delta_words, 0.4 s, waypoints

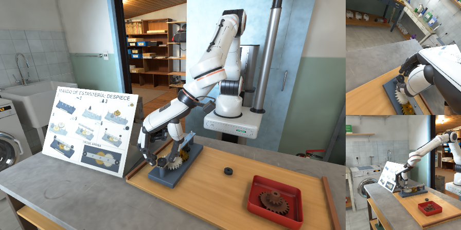R -38 340 466, 1 100 1, -100 1 -1, 36, tips 20 38 177, 34 95 178, 9 95 178, -14 56 90, -31 57 79. Base. Camera 1306, -1 38 92, 100 2 0

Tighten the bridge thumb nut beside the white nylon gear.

R down 2 near 1 tipnear 1 ccw 6 open 1t500500500i500500500m500501500r500500503l501500504 B500500500
